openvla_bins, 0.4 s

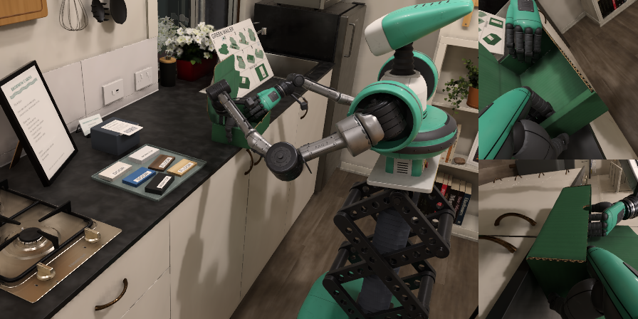R 46 -165 1864, -72 48 50, -37 34 -86, 7, tips 15 39 123, 22 60 125, 4 63 124, -12 64 121, -28 66 109. L -31 -73 1675, -9 91 41, -36 35 -86, 4, tips 17 -38 121, 18 -57 125, 3 -57 125, -12 -59 120, -27 -58 108. Base. Camera 1631, 6 -89 -46

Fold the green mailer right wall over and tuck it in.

128 133 130 128 128 128 0 128 127 129 128 128 128 128 128 128 128 128 128 128 128 128 128 128 128 128 128 128 0 128 128 128 127 128 128 128 128 128 128 129 128 128 128 128 128 128 128
